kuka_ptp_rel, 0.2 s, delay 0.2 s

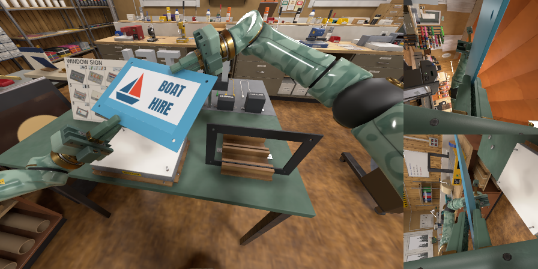R joints 105 16 -75 63 -57 81 -15, 553 67 321, -26 90 -35, 41 -22 -89, 9. L joints 63 83 -79 125 36 54 83, 449 215 235, 45 -79 41, -41 23 88, 3. Torso joints 261. Base. Head 0 44. Camera 181 0 449, 72 0 -70, 0 -100 0

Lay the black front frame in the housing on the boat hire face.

R: PTP_REL {A1 0.21, A2 0.34, A3 0.01, A4 -0.12, A5 -0.03, A6 0.48, A7 -0.18}
R: GRIP(35.6)
L: PTP_REL {A1 -0.12, A2 -0.07, A3 -0.03, A4 -0.08, A5 -0.03, A6 0.27, A7 -0.27}
L: GRIP(0.0)
